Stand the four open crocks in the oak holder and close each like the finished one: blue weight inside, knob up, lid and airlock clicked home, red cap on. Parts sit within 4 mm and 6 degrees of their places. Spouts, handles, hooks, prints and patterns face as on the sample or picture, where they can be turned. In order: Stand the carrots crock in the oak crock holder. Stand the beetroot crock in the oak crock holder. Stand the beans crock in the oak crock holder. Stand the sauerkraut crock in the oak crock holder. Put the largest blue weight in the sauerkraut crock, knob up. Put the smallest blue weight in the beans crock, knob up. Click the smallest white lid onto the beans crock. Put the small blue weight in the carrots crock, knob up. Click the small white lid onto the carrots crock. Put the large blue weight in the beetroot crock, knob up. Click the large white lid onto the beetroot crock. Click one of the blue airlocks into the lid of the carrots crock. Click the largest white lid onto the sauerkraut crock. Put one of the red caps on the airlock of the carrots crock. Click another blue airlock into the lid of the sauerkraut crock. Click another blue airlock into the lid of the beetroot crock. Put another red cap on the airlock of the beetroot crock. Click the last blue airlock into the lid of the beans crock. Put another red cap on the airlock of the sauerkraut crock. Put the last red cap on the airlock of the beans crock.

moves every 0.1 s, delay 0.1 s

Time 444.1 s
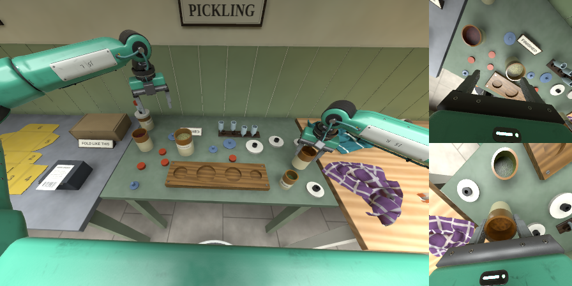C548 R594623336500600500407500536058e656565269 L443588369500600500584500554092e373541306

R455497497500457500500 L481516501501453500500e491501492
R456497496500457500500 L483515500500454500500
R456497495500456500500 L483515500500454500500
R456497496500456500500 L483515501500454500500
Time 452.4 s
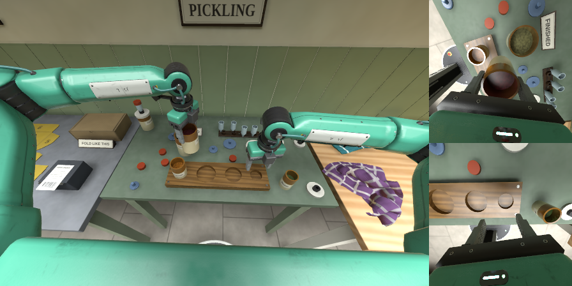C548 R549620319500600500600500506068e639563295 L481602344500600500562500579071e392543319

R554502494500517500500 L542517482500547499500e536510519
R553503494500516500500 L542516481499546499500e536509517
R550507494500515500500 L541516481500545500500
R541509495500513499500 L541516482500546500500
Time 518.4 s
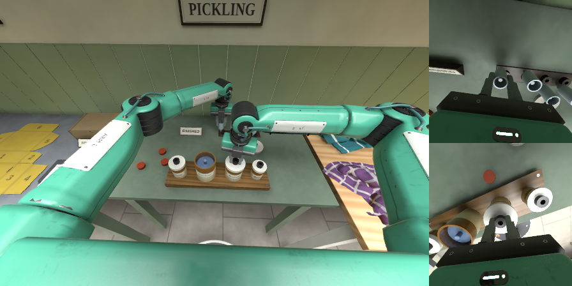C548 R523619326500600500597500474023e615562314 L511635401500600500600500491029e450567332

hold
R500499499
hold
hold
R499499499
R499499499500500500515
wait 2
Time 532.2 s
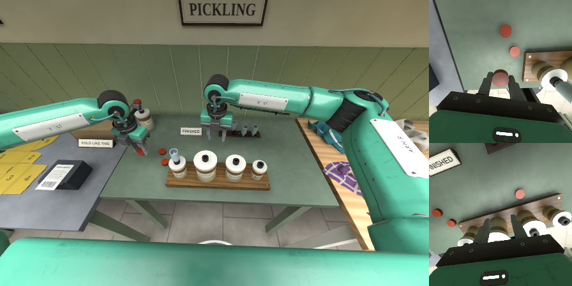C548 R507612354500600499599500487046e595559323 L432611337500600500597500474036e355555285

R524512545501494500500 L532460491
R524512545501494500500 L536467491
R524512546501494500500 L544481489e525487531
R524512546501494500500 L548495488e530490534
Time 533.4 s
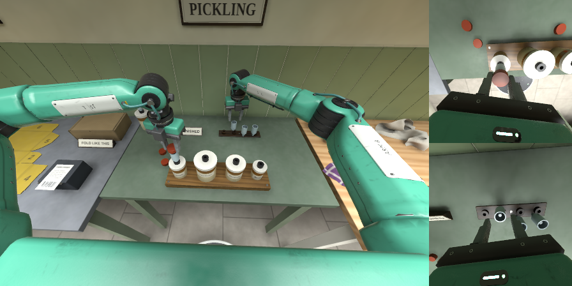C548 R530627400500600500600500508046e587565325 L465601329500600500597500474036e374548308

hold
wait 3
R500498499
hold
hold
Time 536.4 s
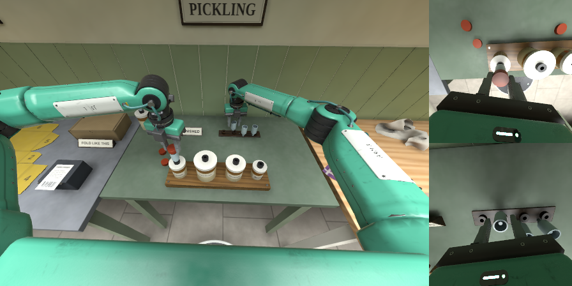C548 R530637399500600500600500509029e586570325 L465602329500600500597500474036e374549308

L500504499
L501505499
R501499499500500500493 L501505499
R501499499500500500504 L501503499
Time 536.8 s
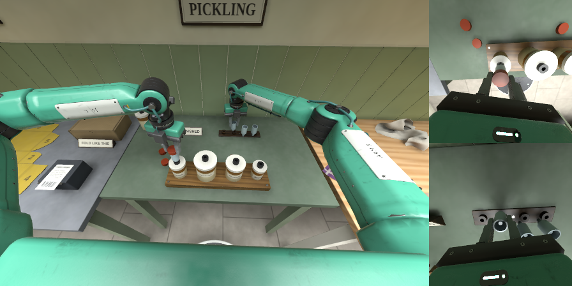C548 R530637399500600500600500509028e586570325 L465604329500600500597500474036e374551308

hold
hold
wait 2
L501505499
L501509499
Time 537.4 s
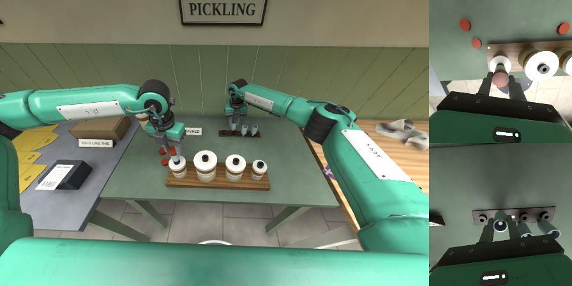C548 R530637399500600500600500509028e586570325 L465605329500600500597500474036e374551308

L501511499
L501510499
L500506499
L500502499e501497500
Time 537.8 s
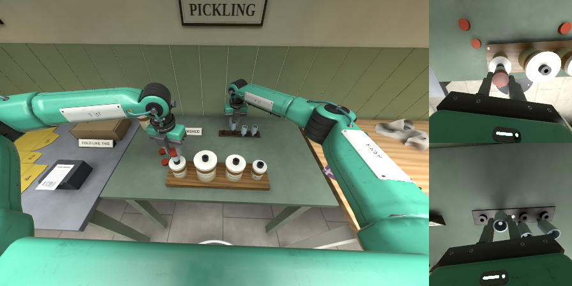C548 R530637400500600501600500509028e586570326 L465607329500600500597500474036e374552308

L500501499e500498500
hold
hold
hold
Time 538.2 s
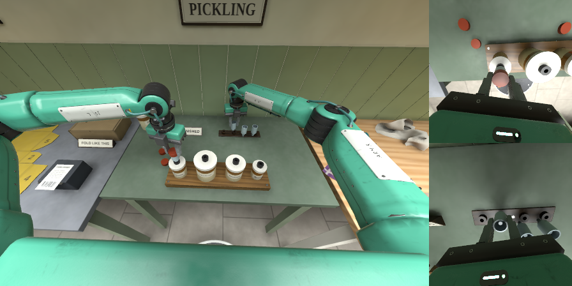C548 R530637399500600500600500509028e586570325 L465606329500600500597500474036e374551308

L501499499
hold
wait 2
L500499499500500500514
hold
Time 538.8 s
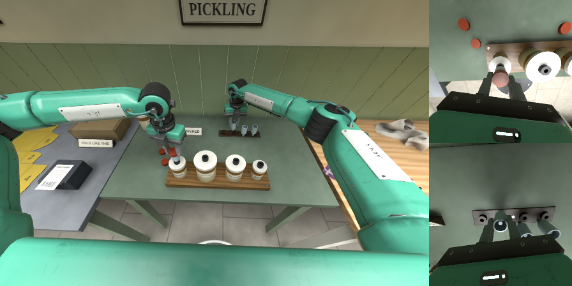C548 R530637399501600500600499509028e586570325 L465606329500600500597500474036e374551308

hold
hold
hold
R500494499 L501496499
R500488498 L501491499
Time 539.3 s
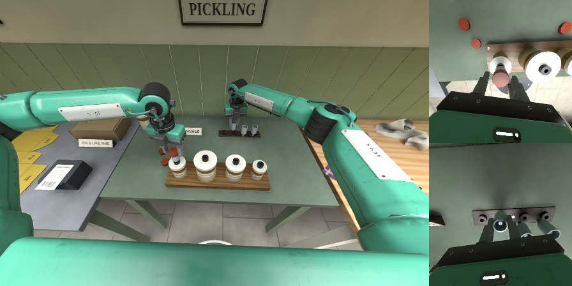C548 R530636399500600500600500509028e586570325 L465606329500600500597500474050e374551308

R498474493500501501500 L498481502
R495461487500502501500 L494472506
R490457475500504500500 L484481517
R484462464499505500500 L474501528500500500503
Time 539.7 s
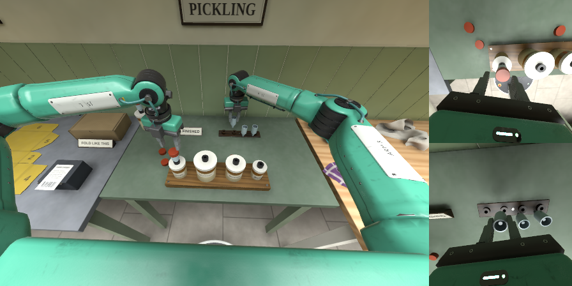C548 R527622394500600501600500506028e590563325 L461598333500600500597500474050e372548306

R480466460499505500500 L471519532
R479467459499505500500 L474531531
R481467458499506500500 L477537527e494515495
R481466458500506500500 L478540524e495516496
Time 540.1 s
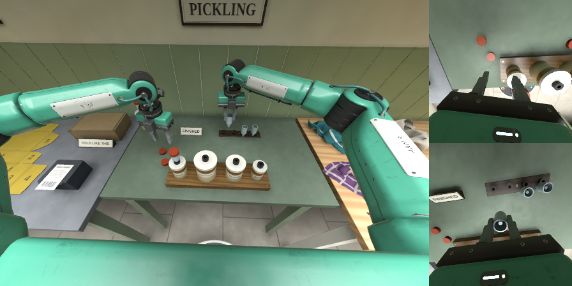C548 R518607377500600500600500497028e595556323 L450610346501600499597499474053e368554302

R480467457500506500500 L479542523e497517498
R479471456499506500500 L479543524e499518499
R478481454499506501500 L479542524e500517500
R477490451499506501500 L480538523
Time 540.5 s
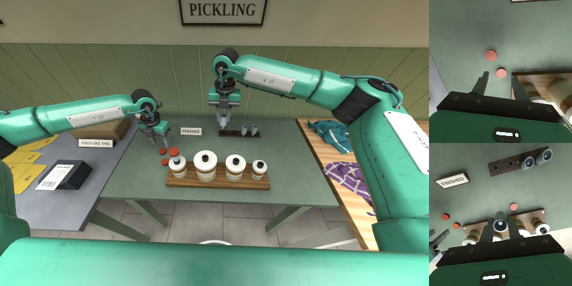C548 R509595358500600501599500488028e595550323 L440628357501600499597499474053e367561301

R476497449499507500500 L486528516
R475499448500507500500 L493515509
R476503449500507500500 L497506503
R479507453499506501500
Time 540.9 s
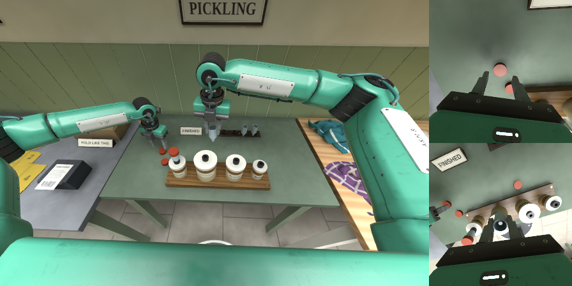C548 R499595337501600501598500478028e590549324 L435637362500600499597499474053e367564301

R485509465499505501500
R491506480
R497503492
hold
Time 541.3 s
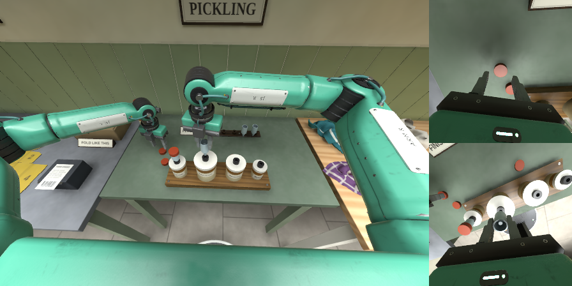C548 R494598327500600500597500474028e586550325 L435637362500600500597500474053e367564301

hold
L501499499
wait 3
R502499499
hold
hold
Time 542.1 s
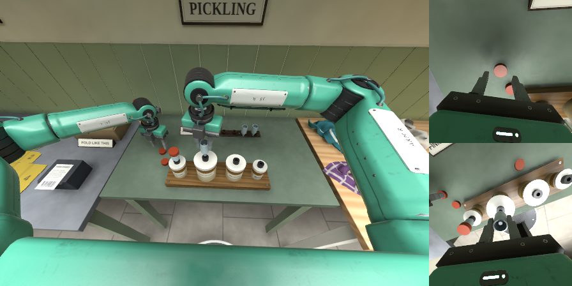C548 R494598327500600500597500474028e586550325 L435637362500600500597500474053e367564301

hold
R501502499 L501507499
R501505499 L501515499
R501506499 L501520499
R501507499 L500520499
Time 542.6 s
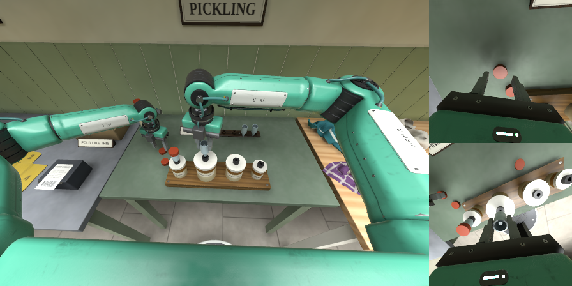C548 R494599327500600500597500474028e587551325 L435641362500600499597500474053e368567302

R501512498 L501515499
R501516499e501506500 L501508499501500500477
R501516499 L501503499e502499502
R501513499 Le502497502
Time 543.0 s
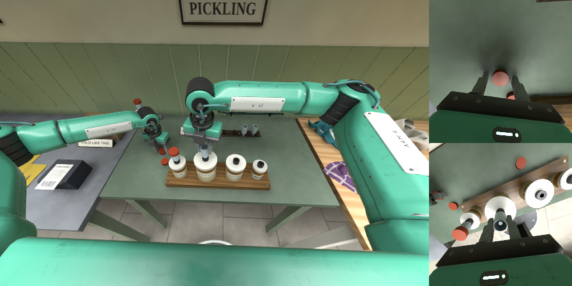C548 R494603327500600500597500474028e587552326 L435647362500600500597500474040e368568302

R501509499
R501504499
R501503499 L501499500500500500493
L501499499500500500504
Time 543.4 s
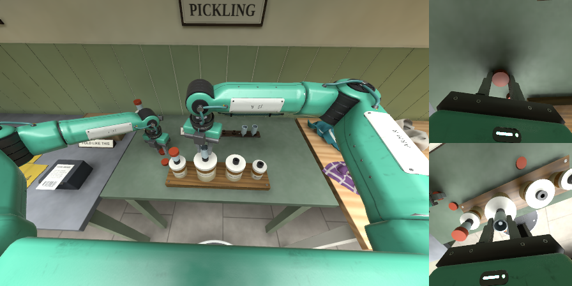C548 R494604327500600500597500474028e587552326 L435648363500600500597500474036e369569302

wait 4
R501499499
hold
hold
hold
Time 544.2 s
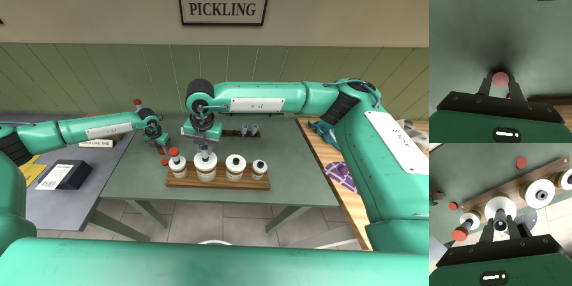C548 R494604327500600500597500474028e587552326 L435648362500600500597500474036e368569302

R501499499500500500513
hold
hold
hold
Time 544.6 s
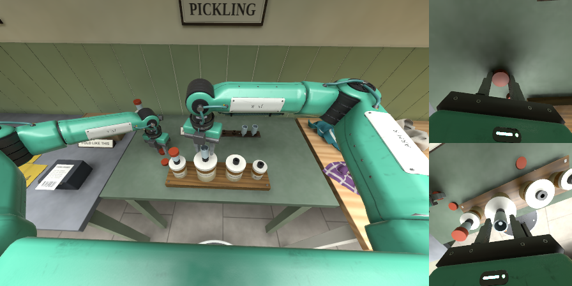C548 R494604327500600500597500474041e587552326 L435648362500600500597500474036e368569302

R501498499 L501497499
R501494499 L501493499
R502485500 L502485499
R503471502500501500500 L504472498
R509470508500503500500 L511465495
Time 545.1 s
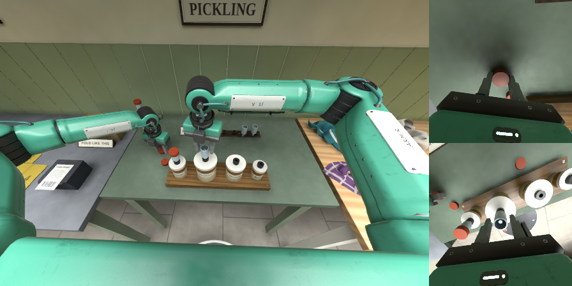C548 R494600327500600500597500474041e587549325 L436644362500600500597500474036e368566301

R519487521501506500500 L524468489
R528508533500508500504 L537476485
R533519539500509500500 L543482483
R533522540500510500500 L545485482
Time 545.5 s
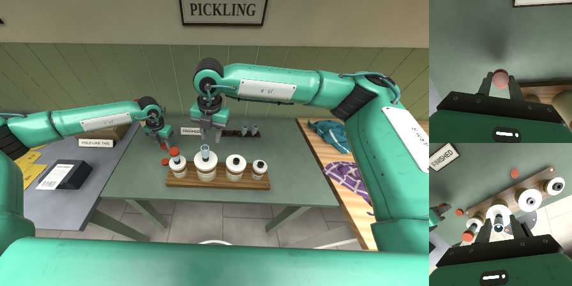C548 R503597339500600500594500465045e596550323 L447631358500600500597500474036e372563306

R532521538500509500500 L545489481e524494521
R532521539501509500500e510508497 L545494480e527497522
R533521539501510500500e515511495 L543502481e529505521
R533520540501510500500e512513496 L536508484e527507518
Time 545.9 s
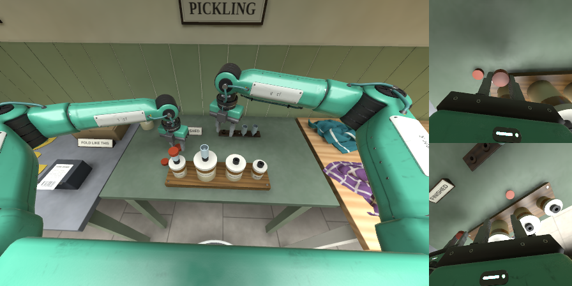C548 R516606356500600499588499452045e603555320 L466628350500600500597500474036e383562315

R533523540501510500500e509514497 L523508490
R532522540501510500500e505511498 L511504495500500500500
R531521539501509500500
R531521539501509500500
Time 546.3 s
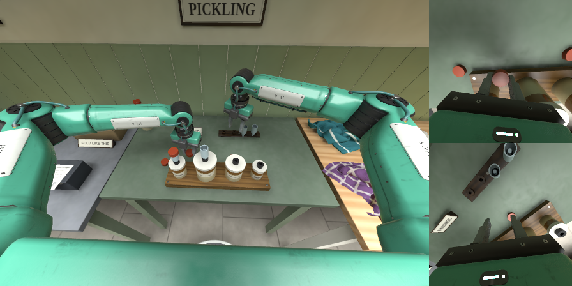C548 R530617373500600500579500439045e606560319 L475631346500600500597500474036e387563318

R530521538501509500500 L500499499
R526518532500508500500
R516511520500505500500
R507504509501502500500
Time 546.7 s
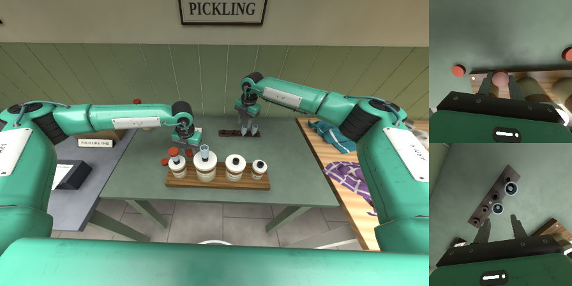C548 R543625388500600499571499430045e605564319 L475631346500600500597500474036e387563318

hold
hold
R500499499
hold
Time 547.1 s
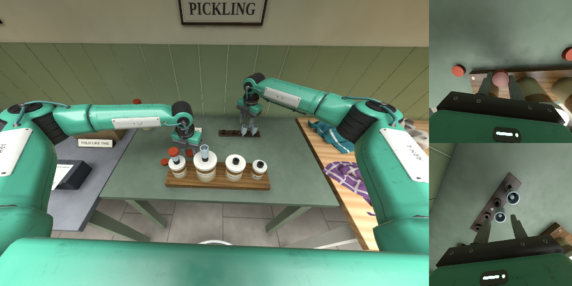C548 R544626390500600500571500429045e605564319 L475631346500600500597500474036e387563318

L500499499
hold
R499499498 L499499499
hold
R499499499
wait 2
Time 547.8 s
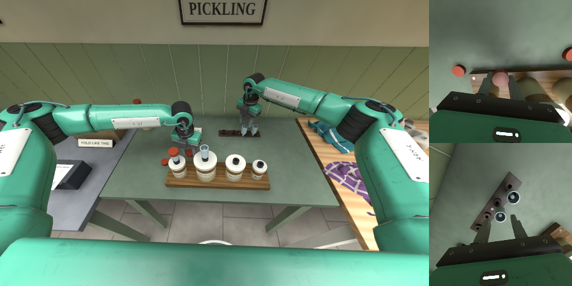C548 R543626390500600500571500429045e605564319 L475631346500600500597500474036e387563318

R500506499
R500514498
R500519498
R500519499
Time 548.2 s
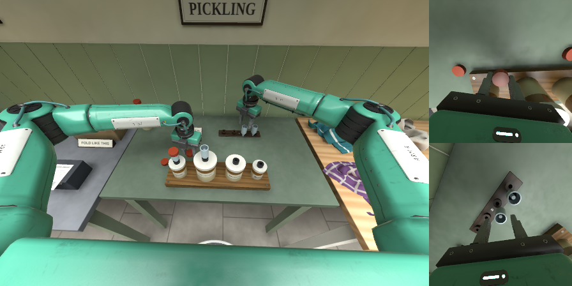C548 R543630390500600500571500429045e604567319 L475631346500600500597500474036e387563318

R500514499
R500508499
hold
hold
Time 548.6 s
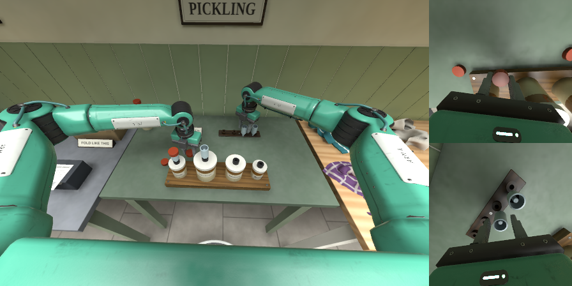C548 R543636390500600500571500429045e604569319 L475631346500600500597500474036e387563317

R500499499500501500477
hold
hold
hold
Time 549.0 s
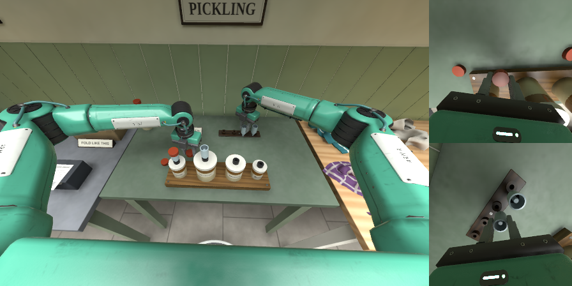C548 R543636390500600500570500429028e604569319 L475631346500600500597500474036e387563318

hold
R500499499500499500494
hold
hold
R500494499
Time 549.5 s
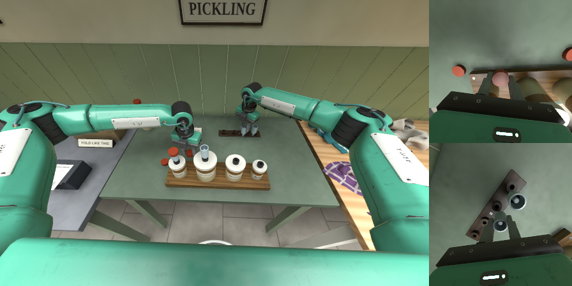C548 R543636390500600500571500429028e604569320 L475631346500600500597500474036e387563318

R500486498
R499471493501499500500
R496461485500497500500
R492459472500494500500
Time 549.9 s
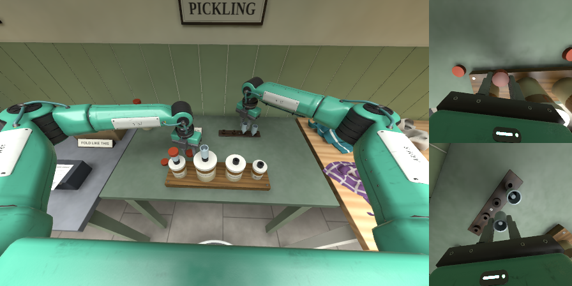C548 R542625387500600500572500431028e606564319 L475631346500600500597500474036e387563317

R489463462500492500500
R488466457499491500500
R487467456499490500500
R487467456499490500500
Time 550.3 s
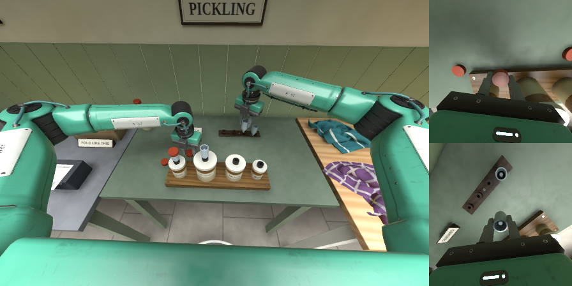C548 R537610370500600501581500441028e613557316 L475631346500600500597500474036e387563318

R486468456499490500500
R486473454499489500500
R485481452499489500500
R485490449499488500500e503494498
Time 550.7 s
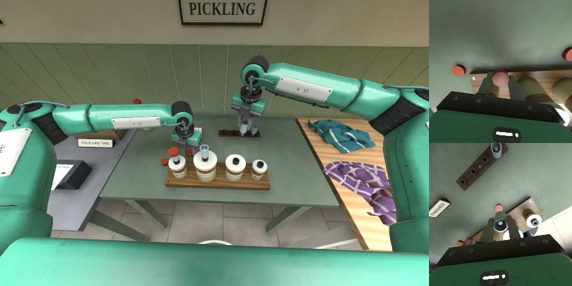C548 R531599351500600501589500454028e616552314 L475631346500600500597500474036e387563318

R484498447499488500500e502496499
R485504448500488500500
R486509453499489500500
R490508468499493500500
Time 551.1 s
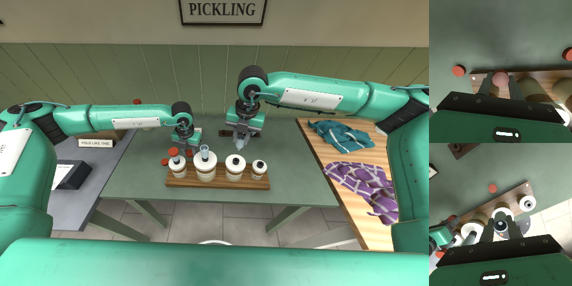C548 R525600330500600501596500471028e616551314 L475631346500600500597500474036e387563318

R495505483499496500500
R498502493
hold
hold
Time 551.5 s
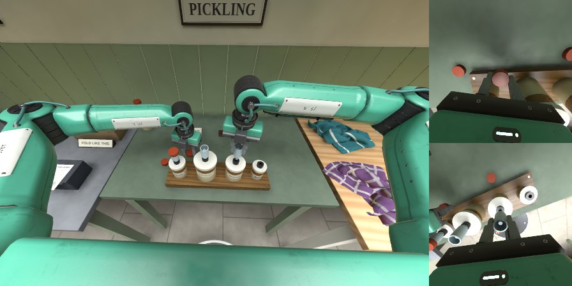C548 R523602326500600500597500474028e615552314 L475631346500600500597500474036e387563318

hold
R500502499
R500505500
R500506500
R500507499
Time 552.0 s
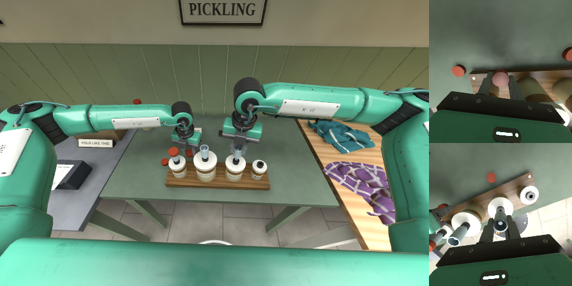C548 R523604326500600499597500474028e615553314 L475631346500600500597500474036e387563318

R500512499
R500516499
R500516499
R500513499
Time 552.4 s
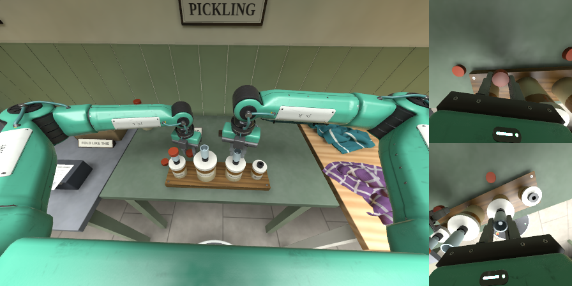C548 R523608326500600500597500474028e615556315 L475631346500600500597500474036e387563318

R500509499
R500504499
R500503499500500500500
R500502499
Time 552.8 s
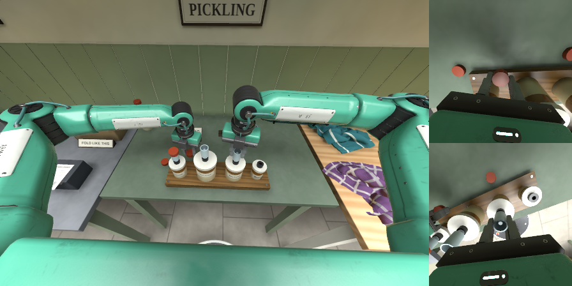C548 R523608326500600500597500474028e615556315 L475631346500600500597500474036e387563318

hold
hold
R500499499
hold
hold
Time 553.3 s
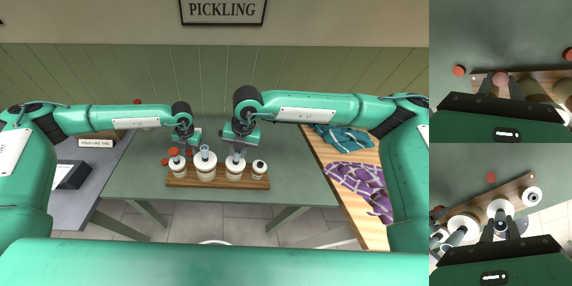C548 R523608326500600500597500474028e615556314 L475631346500600500597500474036e387563318

hold
R500499499500500500513
hold
hold
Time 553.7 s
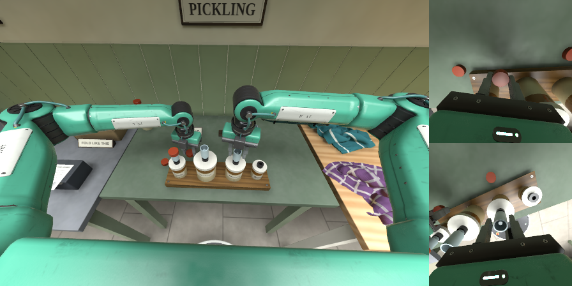C548 R523608326500600500597500474041e615556314 L475631346500600500597500474036e387563318

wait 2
R500497499
R500493499
R501480500 L501495498
R502467502 L502489498
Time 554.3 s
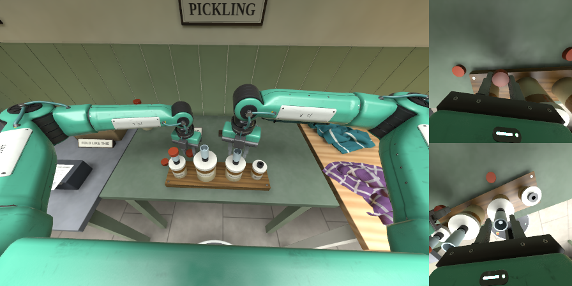C548 R523606326500600500597500474041e615554314 L475631346500600500597500474036e387563318

R508474513 L505474497
R514493526500500500505 L510458496
R520510536 L518452493
R523517541 L525453490
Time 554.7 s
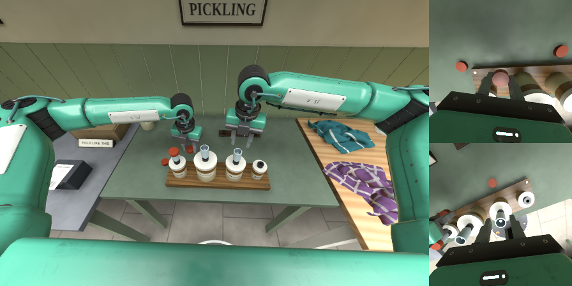C548 R527598334500600500597500474046e618553313 L478618345500600500597500474036e390556320

R523520542 L530455487
R523520542 L533458485e528476512
R522520541 L537466484
R522519541e499508501 L541474483
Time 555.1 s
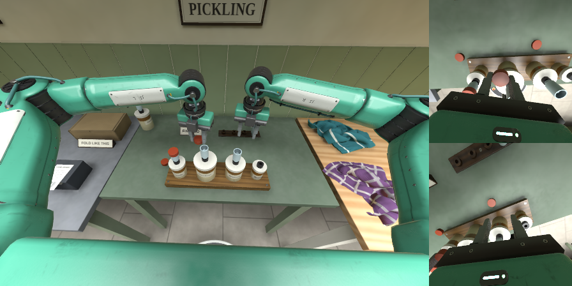C548 R537607353500600499597500474046e620558311 L491599339500600500597500474036e402546324

R522520542e497506502 L545487481
R522520543 L548497479
R522520542 L548506479
R521519542 L546510480
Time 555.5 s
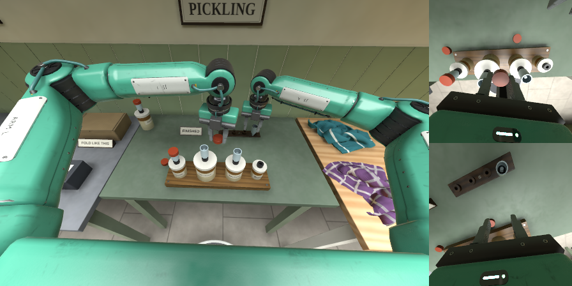C548 R547616371500600499597500474046e618561312 L511595331500600500597500474036e421543330

R521519541 L533509485
R519518538 L517506492
R512513527 L505502496
R505507515
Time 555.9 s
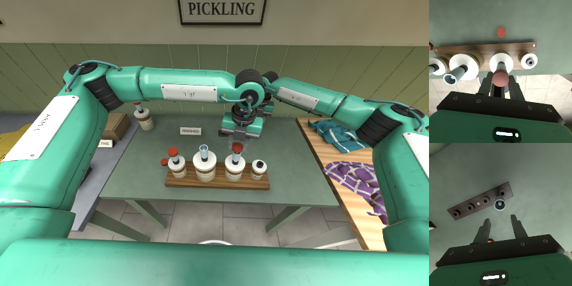C548 R556625388500600499597500474046e613564315 L523598326500600500597500474036e430545331

R502502506
L499499499
hold
hold
